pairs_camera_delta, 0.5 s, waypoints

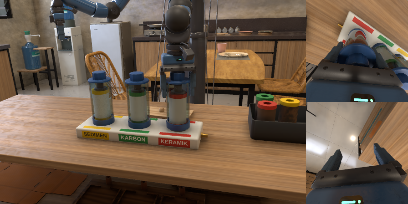R -497 -352 1454, 4 95 32, 39 28 -88, 94. L 79 -31 850, 4 95 32, -100 6 -6, 78. Base. Camera 409, -4 -95 -32

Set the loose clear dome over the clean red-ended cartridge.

R: position x=+0 y=+0 z=+0 | L: position x=+0 y=+0 z=+0 grip=+15 | base forward=+0 left=+0 turn_left=+0.0
